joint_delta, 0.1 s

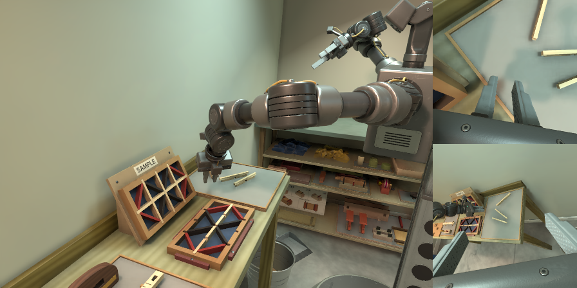R joints 127 43 -59 143 -73 10 14, 392 -108 452, 56 60 -58, 42 -80 -42, 110. L joints 102 67 -118 97 -45 8 -98, 560 440 66, 36 -31 -88, -65 -76 0, 22. Torso joints 728. Camera 32 1214 509, 52 -79 -32, -83 -55 2

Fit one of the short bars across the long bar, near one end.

L479435519481515491532500
